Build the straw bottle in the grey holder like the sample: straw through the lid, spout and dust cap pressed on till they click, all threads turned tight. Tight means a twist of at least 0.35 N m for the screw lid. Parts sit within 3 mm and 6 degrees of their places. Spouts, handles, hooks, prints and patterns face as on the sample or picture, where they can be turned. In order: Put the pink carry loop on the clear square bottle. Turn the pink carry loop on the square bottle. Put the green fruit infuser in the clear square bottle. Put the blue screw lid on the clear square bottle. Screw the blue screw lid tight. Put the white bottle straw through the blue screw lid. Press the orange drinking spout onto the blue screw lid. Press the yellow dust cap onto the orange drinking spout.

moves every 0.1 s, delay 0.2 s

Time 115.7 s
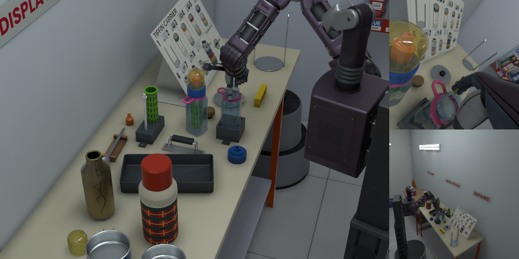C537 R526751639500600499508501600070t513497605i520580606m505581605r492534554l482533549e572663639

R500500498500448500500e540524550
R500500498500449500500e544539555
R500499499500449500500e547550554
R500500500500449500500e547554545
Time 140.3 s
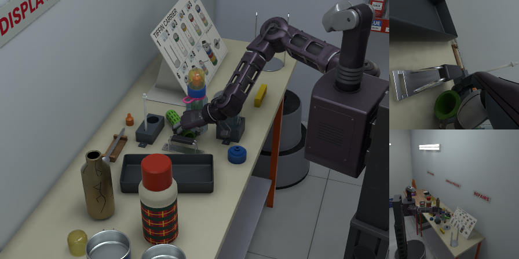C537 R490788631479589541403484484038t512513604i520561606m506567605r492534555l482533550e560713658

R501485492t501514498i499492498r500500497
R501482491i499490498m500493499l501500498
R500480490r500500498
R501479490t500514497r500500498l501500498
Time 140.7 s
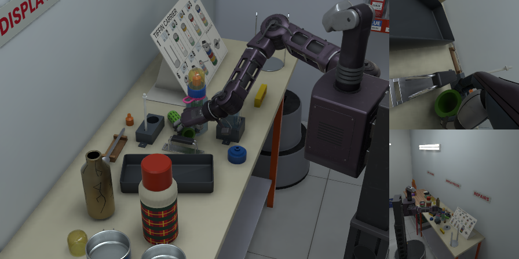C537 R490782629479589541403484484034t513517604i520561605m505565605r492533552l482533548e560709658

R501480490r500500498l500500498e498483495
R501485492
Rr500500498l500500498
Rt500511498i499492498m500495499
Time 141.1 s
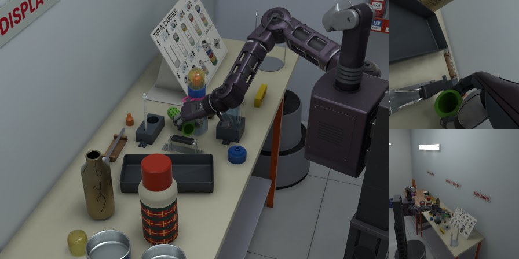C537 R491774625479589541403484484033t512517604i520561605m505564605r492533550l483533545e560703656

Rt500509499i499493499m500496499r500501498
R500499499l500501499
R500498497
R498493490t500510498m500497499r499501499
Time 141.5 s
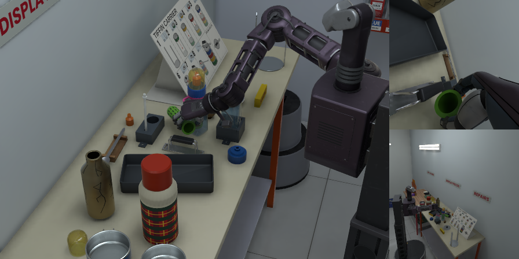C537 R491774625479589541403484484034t512516604i520561605m505564605r492534548l482533544e560703656

R497487482
R495480475498500499500
R495475471495501498500
R495471472490502497500e496480488
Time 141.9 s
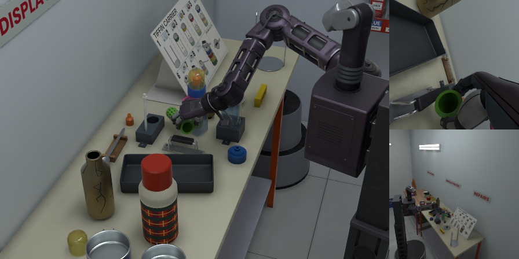C537 R489769619479589540402484485034t512516604i520561606m505564605r491535548l482534543e557700653

R497470475486502496500
R499468479483502495500
R501467483482502494500
R502465486482502494500
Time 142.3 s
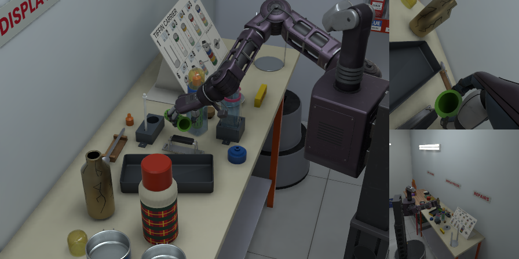C537 R488757608485596523401487490034t512516604i520561606m505564605r491535548l482534543e557692650

R504464489483502495500
R506464493483502495500e516487508
R508464496482502494500e517489509
R509464498482502494500
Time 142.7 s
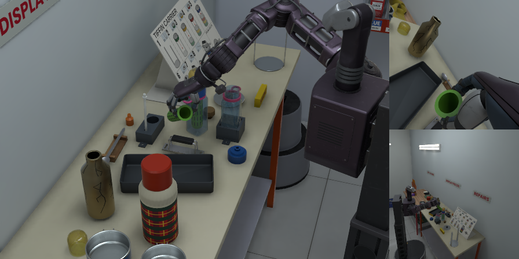C537 R490743603494600498400494496034t512516604i520561606m505564605r491535548l482534543e563687653

R510465499483503495500
R511465501483503495500
R511465503483502494500
R513467506482502494500
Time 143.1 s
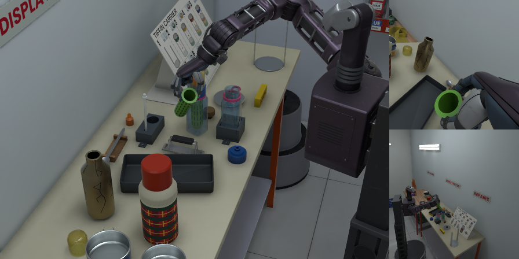C537 R494728603500596473400500500034t512516604i520561606m505564605r491535548l482534543e570685657

R515469509482502494500
R518473514483502494500t501511498i499492498m500496499r500501499l500501499
R520476518483502494500
R521481522483502495500t501512498i499491498m500495499e526512517
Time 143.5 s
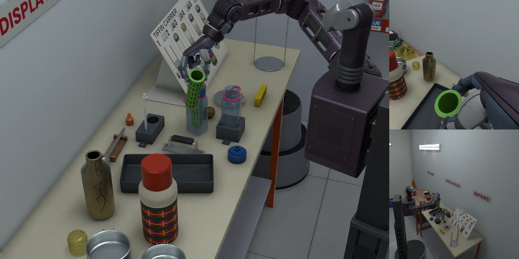C537 R500715606507586449400509502033t512516604i520561606m505564605r491535547l482534543e577688663

R521486525482502495500t502514498r500501500e526514516
R522492527482502494500m500495499
R523496529484502494500
R524498533490501496500t501514497
